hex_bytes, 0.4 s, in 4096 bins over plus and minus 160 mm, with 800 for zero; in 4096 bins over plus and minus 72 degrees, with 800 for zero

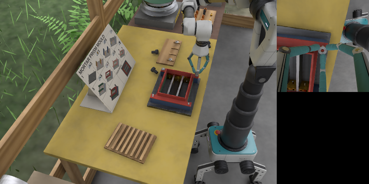R 277 1079 1101, 0 100 0, 76 0 -65, 17, tips 0 -15 199, 12 8 199, -13 8 199. Base. Camera 1166, -3 74 67, 100 4 0

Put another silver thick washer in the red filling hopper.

80D7FC880800800800FCF800800800800800800800800800800800800
